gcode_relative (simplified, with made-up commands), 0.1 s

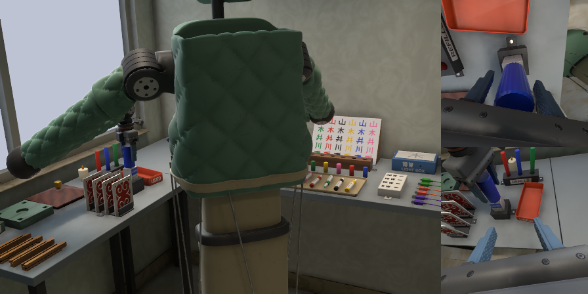R 569 103 231, 37 66 -65, 87 -49 0, 66. L 597 294 158, 0 0 -100, -89 -45 1, 70. Base. Camera -1462 374 771, 93 -22 -28, -24 -97 -5

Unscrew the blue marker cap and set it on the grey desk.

T2 G91 G1 X0.0 Y0.0 Z0.0 A0.0 B0.0 C-3.0 S69.8
